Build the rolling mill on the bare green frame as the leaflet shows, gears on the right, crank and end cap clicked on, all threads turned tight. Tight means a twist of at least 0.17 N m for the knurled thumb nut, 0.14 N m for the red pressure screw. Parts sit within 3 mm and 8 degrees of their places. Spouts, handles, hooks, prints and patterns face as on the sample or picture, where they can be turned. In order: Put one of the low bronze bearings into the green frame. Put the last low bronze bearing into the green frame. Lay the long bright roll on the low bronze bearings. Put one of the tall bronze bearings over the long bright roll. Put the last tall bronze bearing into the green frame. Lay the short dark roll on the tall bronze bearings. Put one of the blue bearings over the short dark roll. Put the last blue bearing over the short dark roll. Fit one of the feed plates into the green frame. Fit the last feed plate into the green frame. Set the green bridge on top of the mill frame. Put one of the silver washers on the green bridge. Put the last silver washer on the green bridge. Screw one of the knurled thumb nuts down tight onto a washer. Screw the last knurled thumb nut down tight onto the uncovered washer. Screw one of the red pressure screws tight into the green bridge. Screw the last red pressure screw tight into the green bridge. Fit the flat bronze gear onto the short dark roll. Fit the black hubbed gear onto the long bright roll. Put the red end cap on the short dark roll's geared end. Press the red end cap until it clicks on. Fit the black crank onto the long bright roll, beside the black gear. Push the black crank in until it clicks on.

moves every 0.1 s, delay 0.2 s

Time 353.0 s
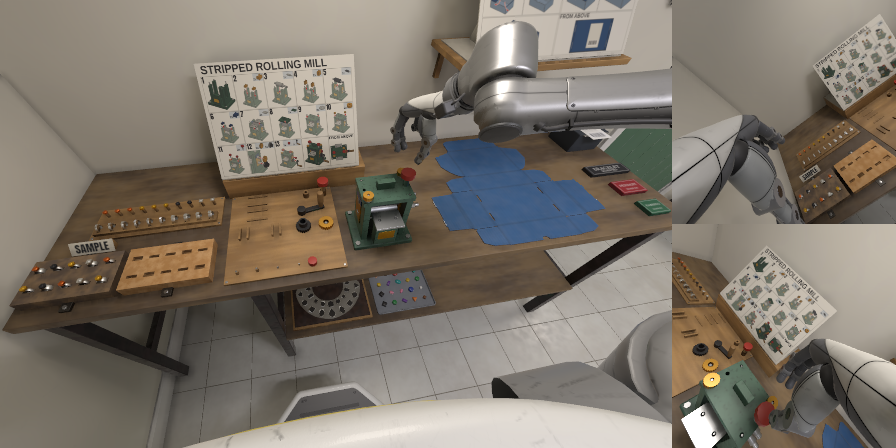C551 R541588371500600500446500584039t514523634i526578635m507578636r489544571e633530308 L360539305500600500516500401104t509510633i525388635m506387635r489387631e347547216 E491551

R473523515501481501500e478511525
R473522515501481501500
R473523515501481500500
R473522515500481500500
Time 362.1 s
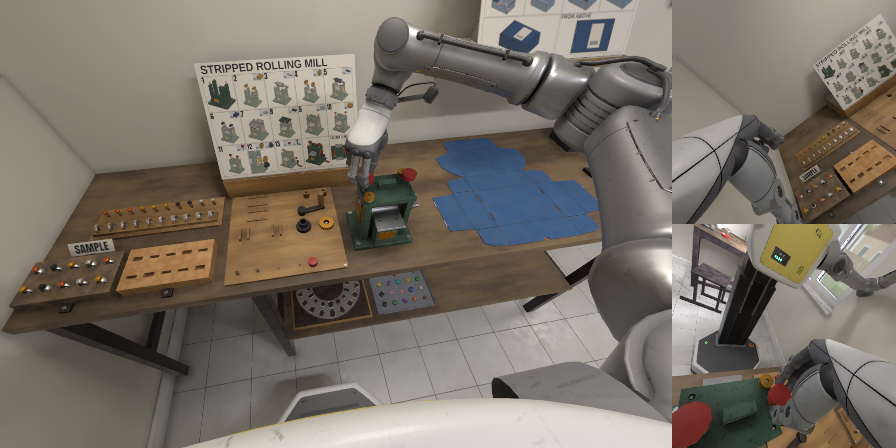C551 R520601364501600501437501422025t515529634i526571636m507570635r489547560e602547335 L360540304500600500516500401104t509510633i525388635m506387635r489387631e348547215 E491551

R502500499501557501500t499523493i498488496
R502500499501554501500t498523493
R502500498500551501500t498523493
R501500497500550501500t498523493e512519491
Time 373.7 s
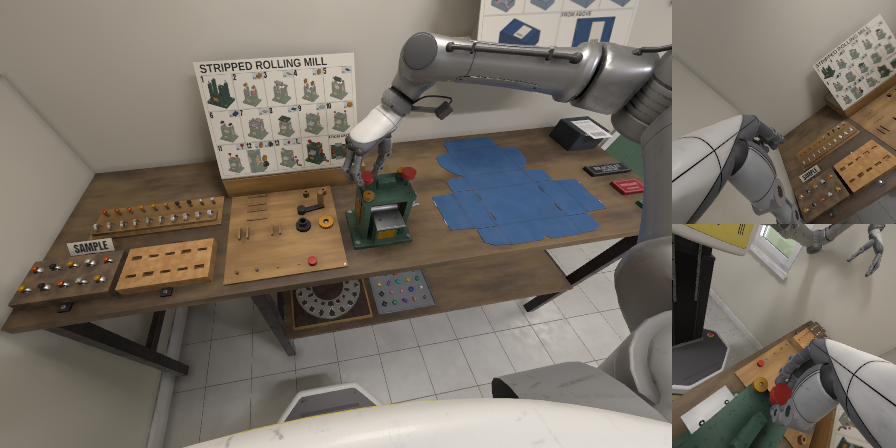C551 R520601364502600500407502464026t515530634i526571635m507573635r489545563e613538328 L360539305500600500516500401104t509510633i525388635m506387635r489387631e347547215 E491551

R500499500501546502500t501520493r500502499e515504488
R500499500500547501500t502521494e511526495
R501499500500549501500t502521494
R501498500501553501500t502521494
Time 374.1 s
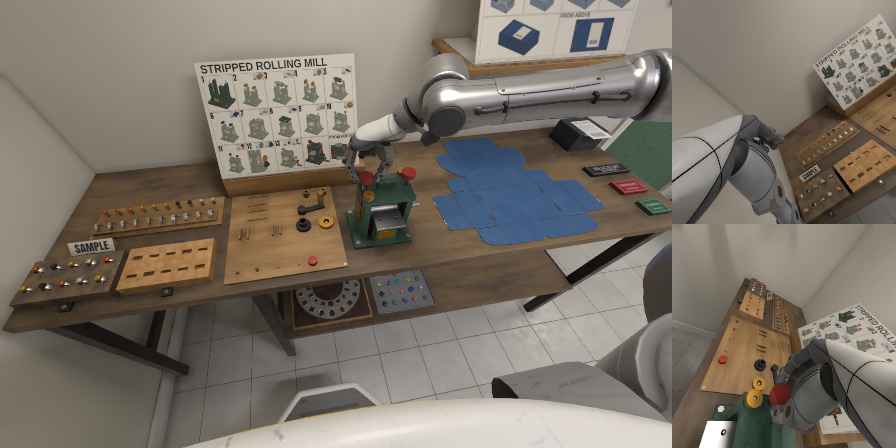C551 R520601364501600500406501533026t515530634i527571635m507573635r489546560e622533321 L360539305500600500516500401104t509510633i525388635m506387635r489387631e347547216 E491551

R501498500502557500500t502521494
R501498501501559500500t502521493
R501498501501556500500t502521493
R501498501501537500500t502521493
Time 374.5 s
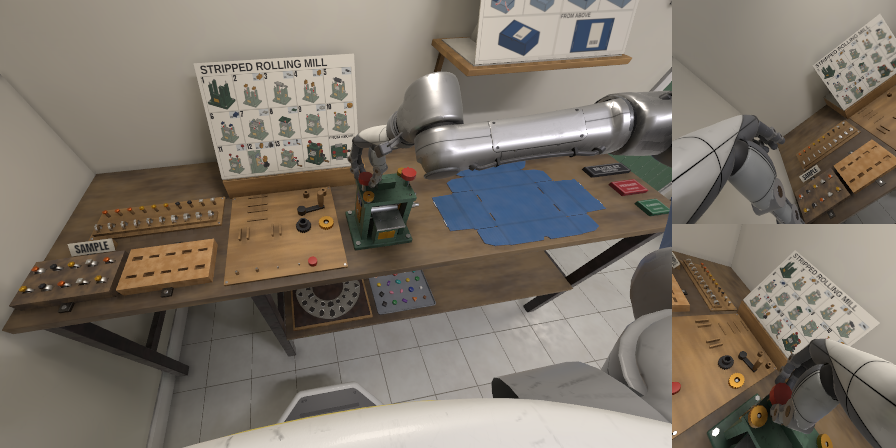C551 R520601364500600499452501588026t515530634i527571635m507573635r489547560e620544324 L360539305500600500516500401104t509510633i525388635m506387635r489387631e347547215 E491551

R502498501501515499500t502521494
Rt502522493
Rt502522493m499491497
R502499499500500500500t502522493
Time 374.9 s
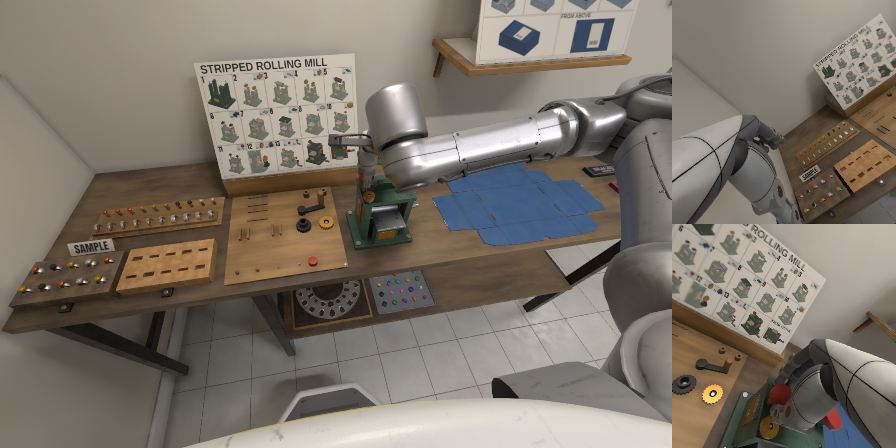C551 R520601364499600500504500600026t515529634i526571635m507572635r489547560e609549331 L360540305500600500516500401104t509510633i525388635m506387635r489387631e348547215 E491551

Rt502522493
Rt502522493
Rt502522494
R501499499500500500500t502522493
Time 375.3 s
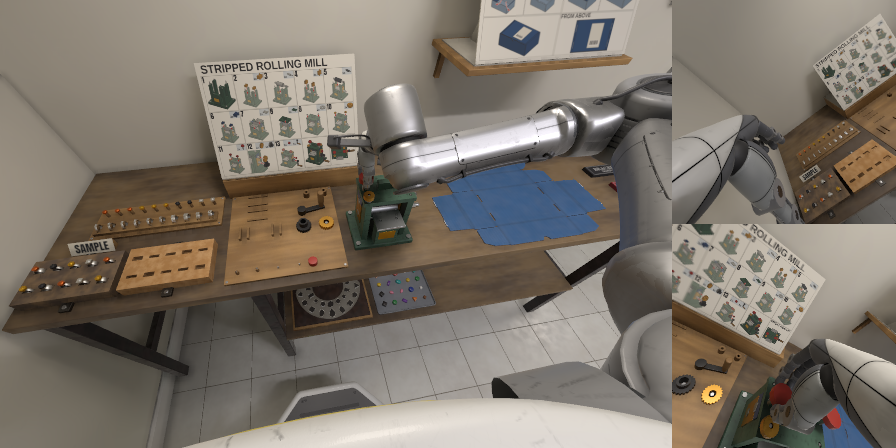C551 R520601364500600501504499600026t515530634i526571635m507572635r489547560e609549332 L360539305500600500516500401104t509510633i525388635m506387635r489387631e348547215 E491551

Rt502522493
Rt502521493
Rt502521493
Rt502521493
Rt502521493
Rt502521493
Rt502521493
Rt502521493
R501499499500489500500t501512497i499495499m500494498
R502499500499468499500t500501500i500499500m500499500
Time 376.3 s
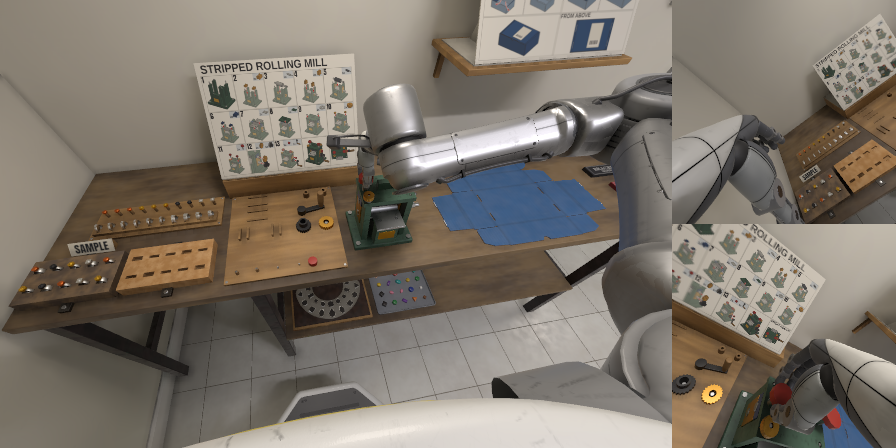C551 R519601364500600501504499600026t515530634i526571635m507573635r489547560e609549332 L360539305500600500516500401104t509510633i525388635m506387635r489387631e348547215 E491551

R502498501499450500500t500499500i500501500m500501500
R502498500500442500500e534484473
R502499500500442501500i500501500m500501500
R502499499500446501500t500500499i500501500m500502500e512474487
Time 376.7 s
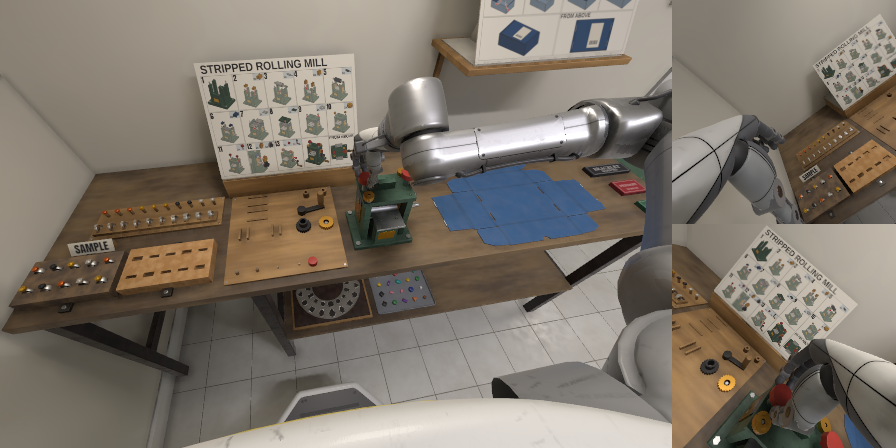C551 R519601364501600499457501590029t515527634i526572635m506573635r489547560e617547326 L360539305500600500516500401104t509510633i525388635m506387635r489387631e347547215 E491551

R501499500499450502500t500497500i500504500m500504500
R501498501500452502500m500503500
R500498500500453501500i500502500m500501500r500499502
R500498499499450500500r500498505
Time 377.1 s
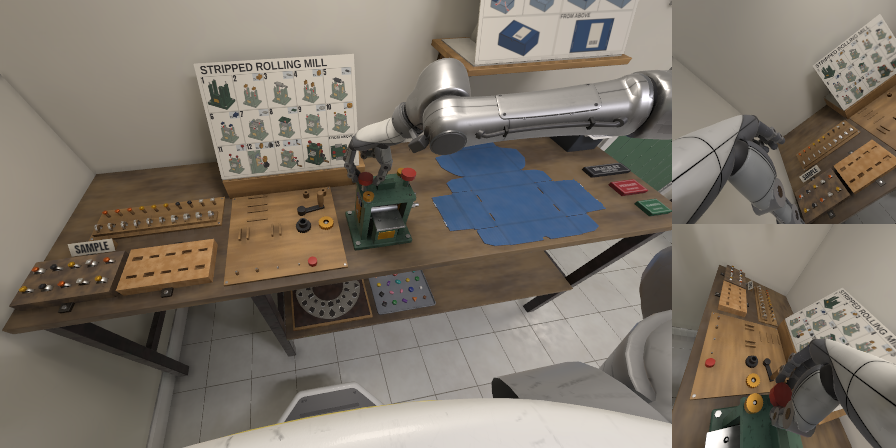C551 R520601364501600500407501536034t515526634i526575635m506577635r489547560e623537320 L360539305500600500516500401104t509510633i525388635m506387635r489387631e347547215 E491551

R500499498499446500500t500499500i499500500r500499506
R500499498498442501500t500503500i499497500m500497500r500498509
R500499498498440500500t501504500i499495500m500495500
R500498497499440500500m500495500
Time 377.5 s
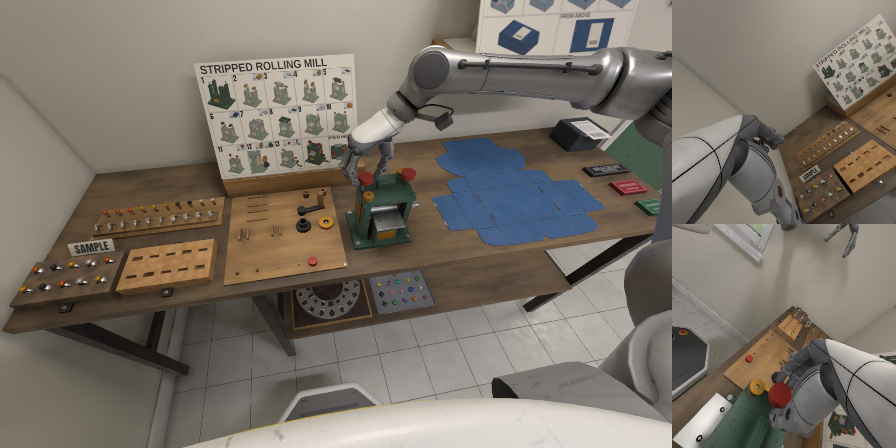C551 R520601365501600502406501467036t514525634i526576635m506577635r489545566e616538326 L360539305500600500516500401104t509510633i525388635m506387635r489387631e347547215 E491551

R500499497499440499500t500503500i500501500m500495500e447509526
R501499498499441499500i500498500m500499500
R500499498499440498500t501511498i499494499m500495498r500500498e448498518
R501499498500465498500t502520494i499490497m500492496r500500497e467488511
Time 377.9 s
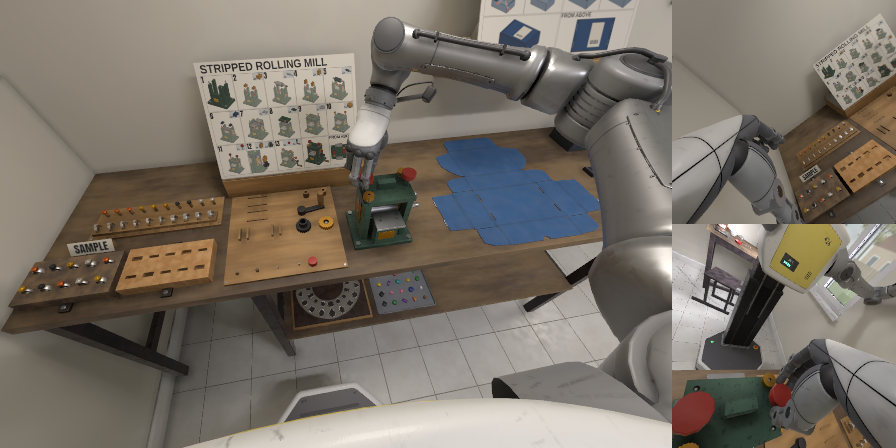C551 R520601364499600501462500408030t515527634i525574635m506572636r489544571e598544337 L360539305500600500516500401104t509510633i525388635m506387635r489387631e347547215 E491551

R501499498500509498500t502522493i499490497m500490496r500500497
R502499498500544499500t502523493i499489497m500490497r500500497
R502498498500557500500t502522493r500500497
R502498498500559501500t502522493r500500497
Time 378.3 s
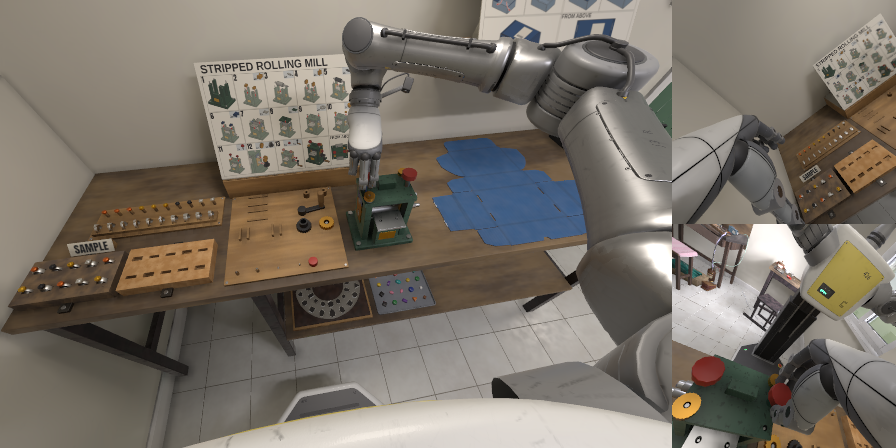C551 R520601364500600501484501401026t515529634i526571635m507571635r489544568e589542341 L360540304500600500516500401104t509510633i525388635m506387635r489387631e348547215 E491551

R501499498500559501500t502523493r500500497e546492476
R501499499500560501500t502523493r500501497
R501499499500560501500t502523493r500501497
R502499499501557501500t502523493r500501497e533478473
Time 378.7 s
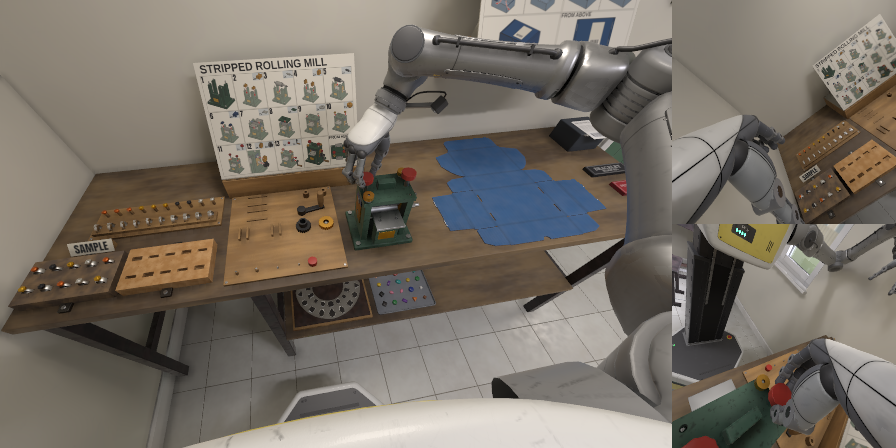C551 R519601364501600500417501445025t515529634i526571635m507570635r489544564e606540332 L360539304500600500516500401104t509510633i525388635m506387635r489387631e347547215 E491551

R502499499501551501500t502522493
R501499498501547501500t502522493i498489497r500501499
R500499498500545501500t502522493r499502499e512515492
R500499498500546501500t502522493e508531498
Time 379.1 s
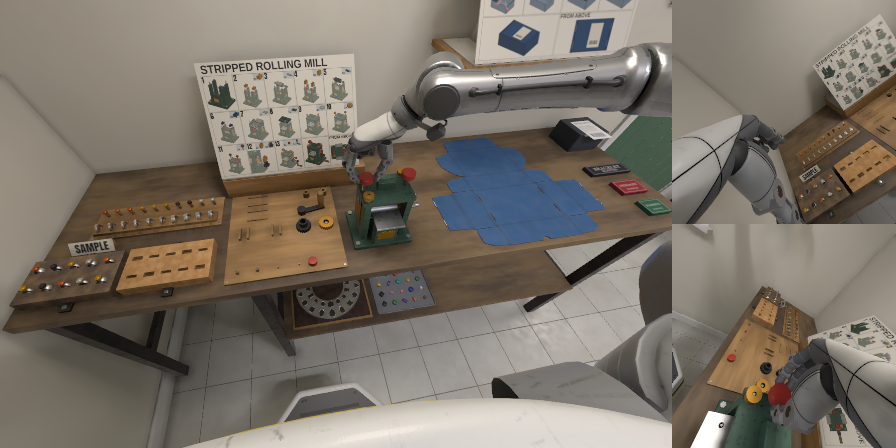C551 R520601365502600500402502518025t515530634i526572635m507571635r489545561e619532323 L360539305500600500516500401104t509510633i525388635m506387635r489387631e347547216 E491551

R500499498501550501500t502522493
R500499498502554501500t502522493
R500499499501558500500t502522493m500490496
R500499499501559500500t502522493e462513530
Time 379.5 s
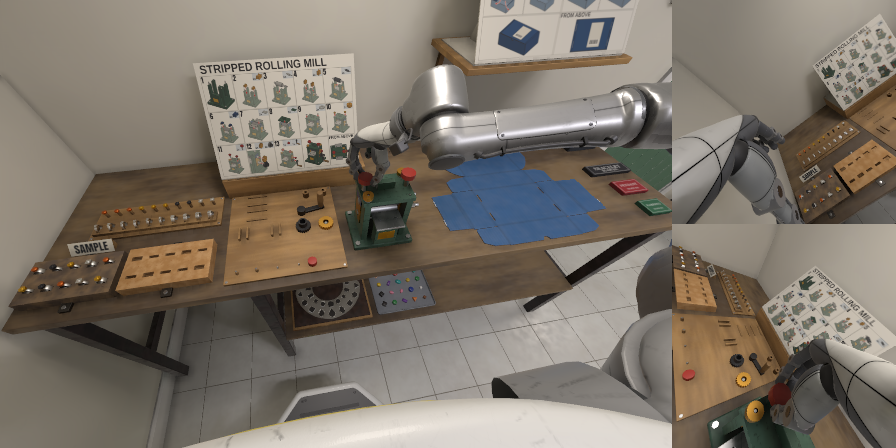C551 R519601364501600499434501575025t515529634i526571635m507571635r488547560e622540321 L360539305500600500516500401104t509510633i525388635m506387635r489387631e347547215 E491551

R500498499501538500500t501512497i499494499m500494498
R500499499501495499500t500501500i500499500m500499500
R500499499500459499500t500500499i500501500m500501500
R501499499500443500500t500500499
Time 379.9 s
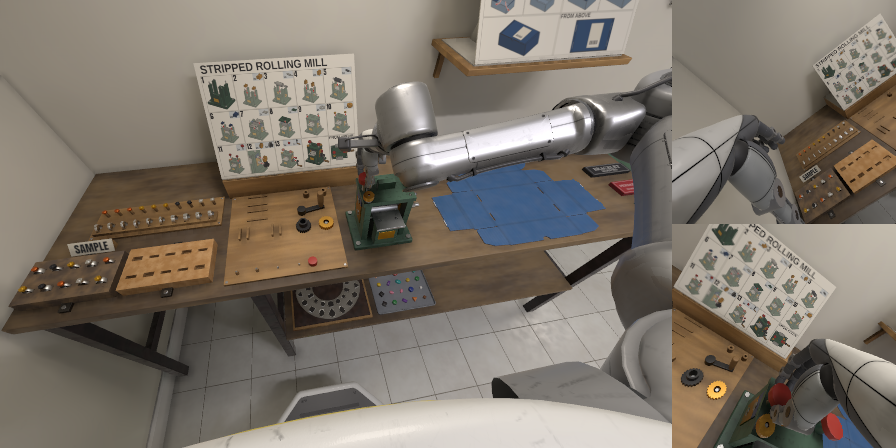C551 R520601364499600500490500600026t515529634i526571635m507571635r488547560e613546329 L360540305500600500516500401104t509510633i525388635m506387635r489387631e348547215 E491551

R501499499500443500500i500501500m500501500e523480480
R501499499500447501500t500499501i500501500m500501500
R501499499500451501500t499496501i500504500m500504500e500472496
R501499500500454501500t499496500
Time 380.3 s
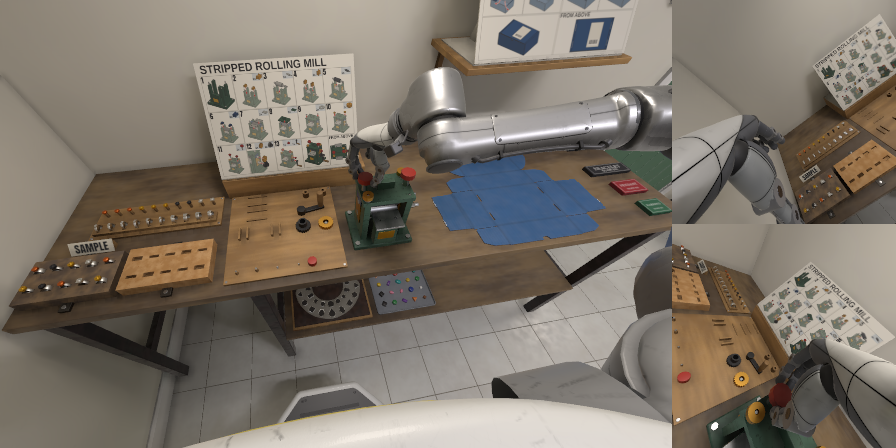C551 R519601364502600500425501566030t515527633i526573636m507573636r488547560e622541322 L360539305500600500516500401104t509510633i525388635m506387635r489387631e347547215 E491551

R501498501500455501500t500498500e487498511
R500498500499453500500r500498505e482521518
R500499498499447500500r500499505
R500499497499443500500t501503500i499496500m500496500r501497510
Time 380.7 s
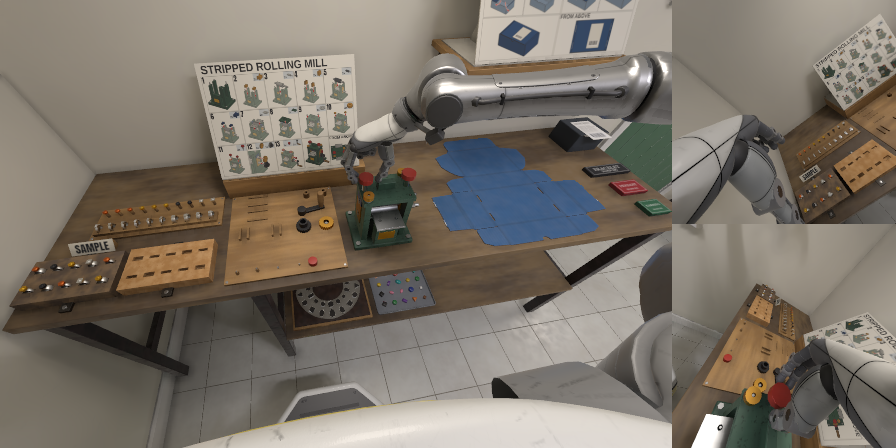C551 R520601365501600501400501507037t514524634i526577636m507577636r488547560e621534322 L360540305500600500516500401104t509510633i525388635m506387635r489387631e348547216 E491551

R500499497498441500500t501505500i499494500m500494500
R500499497498440499500t501505500i500494500m500494500e449514530
R500499498499440499500t501504500i500499500m500497500
R501499498500440499500i500497499m500498499
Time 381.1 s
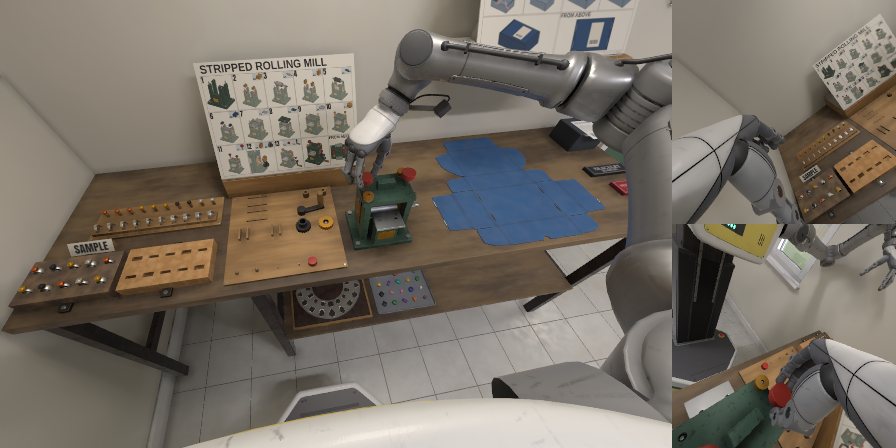C551 R519601364499600501425500434030t515527634i526573636m507573636r489543571e609544331 L360539305500600500516500401104t509510633i525388635m506387635r489387631e347547215 E491551

R502499498500440498500t501511497i499493498m500494497r500500498e448499520 Le500499500
R502499498500458498500t502520494i498489497m500491496r500500497
R501499499500500498500t502523493i498489497m500490496r500500497e493493503
R502499498500538498500t502523493i498488497m500489496r500500497e523494492
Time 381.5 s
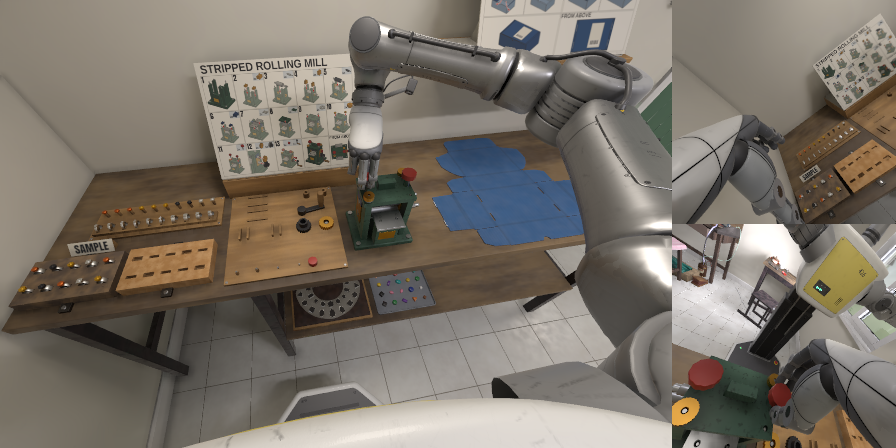C551 R519601364498600500497500400027t515528634i526572635m507571635r489543570e590547340 L360540304500600500516500401104t509510633i525388635m506387635r489387631e348547215 E491551

R503499498500556499500t502522493r500500497
R502498498500559500500t502522494r500500497
R502499499500559501500t502523493r500500497e547490476
R502499499500559501500t502523493r500501497
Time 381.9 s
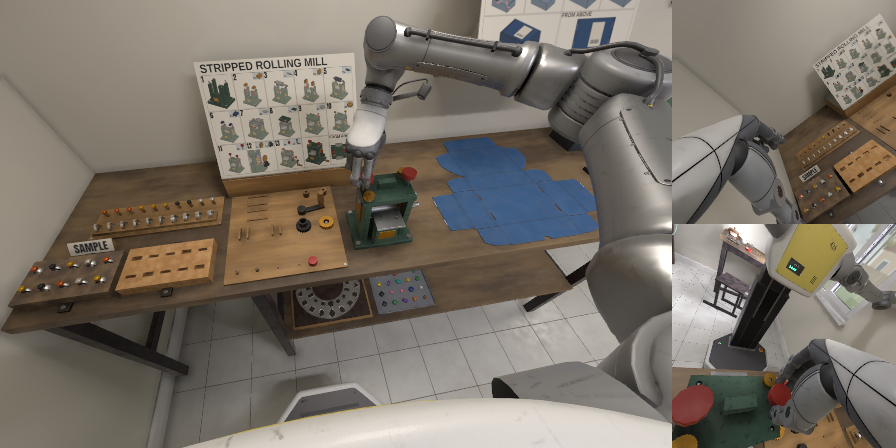C551 R519601364501600501449501414026t515529634i526571635m507570635r489543566e596543338 L360539304500600500516500401104t509510633i525388635m506387635r489387631e348547215 E491551

R502499499500559501500t502523493r500501497
R502499499501558501500t502523493
R502499499501552501500t502523493r500501498
R502499498501548501500t502522493
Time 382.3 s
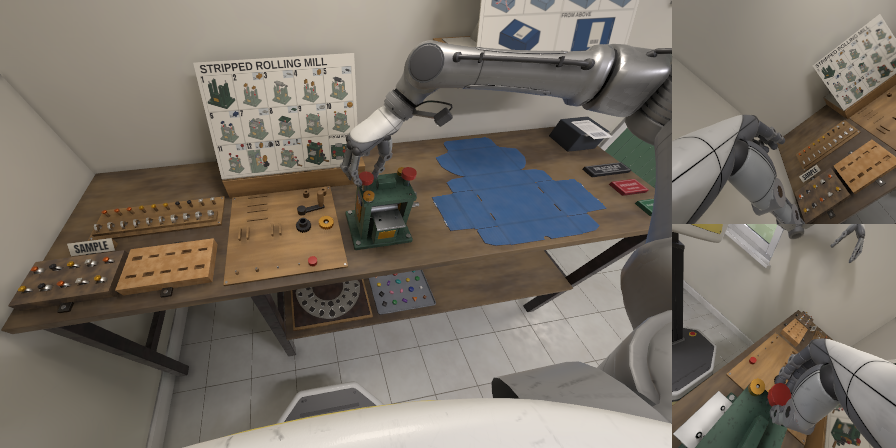C551 R519601365501600500402501479026t515529634i526571636m507570635r489544562e614538328 L360539305500600500516500401104t509510633i525388635m506387635r489387631e347547215 E491551

R501500497500546501500t502522493r499502499e513509490
R501499497501547501500t502522493e508526496
R501499498501550501500t502523493
R500499498501555500500t502522493
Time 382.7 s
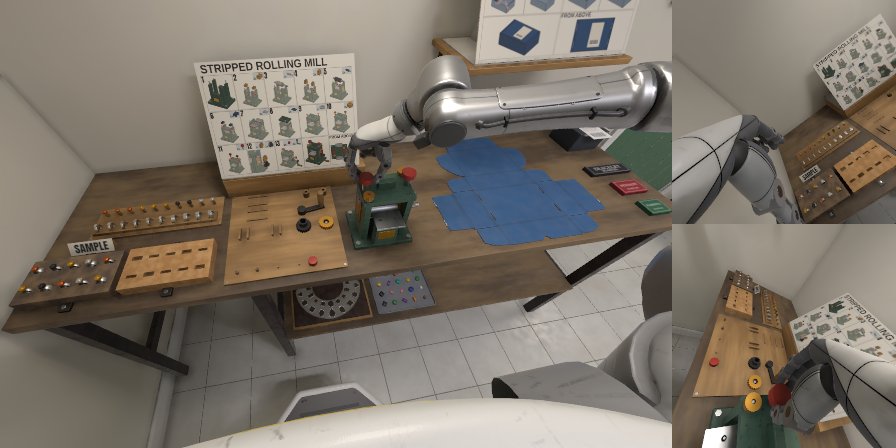C551 R520601365501600499411501545026t515529634i526571636m507570635r489546560e622535320 L360539305500600500516500401104t509510633i525388635m506387635r489387631e348547215 E491551

R500499498501558500500t502522493
R500499499501559500500t502522493
R500499499501551500500t502522493
R500498499501530499500t502522493
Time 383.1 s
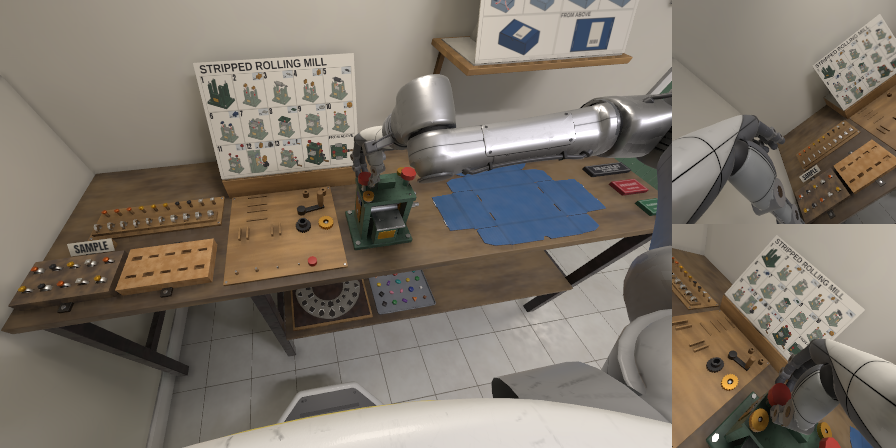C551 R520601364500600499467501594025t515529634i526571636m507570635r488547560e619545324 L360539305500600500516500401104t509510633i525388635m506387635r489387631e347547215 E491551

Rt502523493
R500498499501502499500t502523493
Rt502523493
Rt502522493
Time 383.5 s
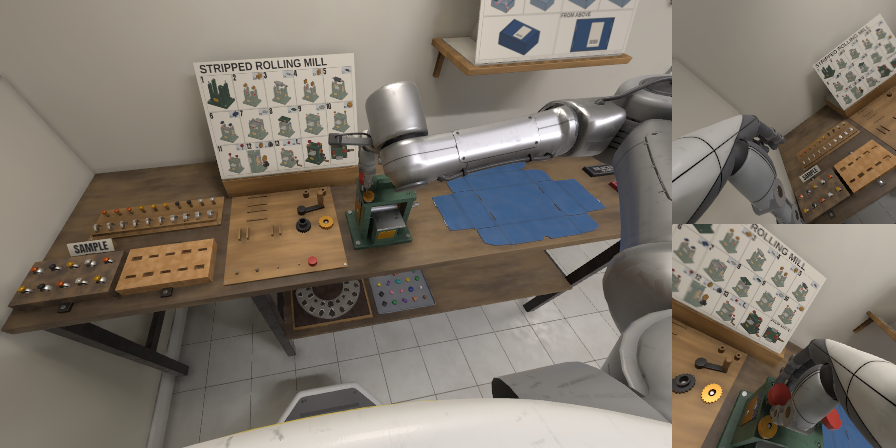C551 R520601364500600500503500600026t515529634i526571636m507570635r488547560e609549331 L360539305500600500516500401104t509510633i525388635m506387635r489387631e347547215 E491551

R500499499500491500500t501514496i499493498m499494498
R500499499500470500500t500502500i500499500m500499500e525495485
R500499499500451500500t500499500i500501500m500501500
R501499499500442500500m501501500
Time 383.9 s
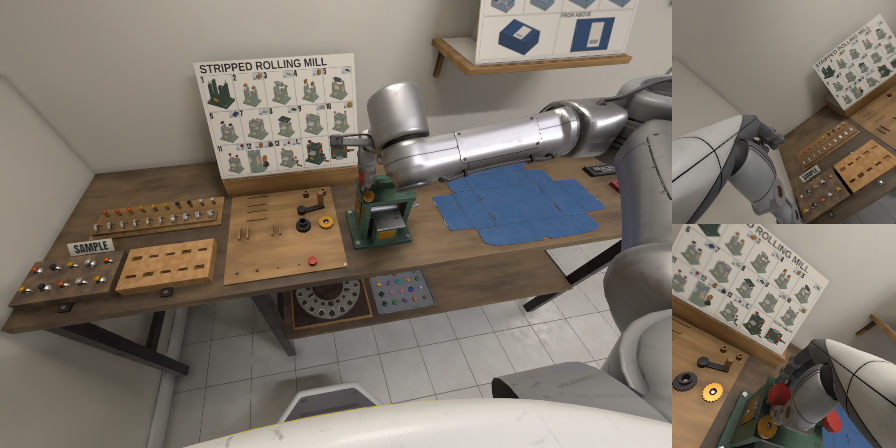C551 R520601364500600500495500600026t515528634i526571636m506570635r488547560e610549331 L360539305500600500516500401104t509510633i525388635m506387635r489387631e347547215 E491551

R501499499500442501500i500501500m501501500e525481478
R501499499500446501500t500499500i500501500
R501499499500450501500t499496500i500504500m500503500e500470496
R501499500499452501500t499496500i500504500m500505500r500498504
